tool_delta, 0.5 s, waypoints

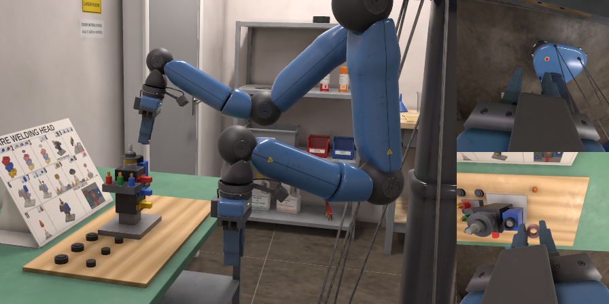R -232 292 1525, -20 98 0, 2 0 100, 24. L 22 426 1013, 0 100 0, 24 0 97, 37. Base. Camera 1395, 1 21 98, 100 -3 0

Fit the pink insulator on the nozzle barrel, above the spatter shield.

R529399472503499482476 L500500500 B500500500
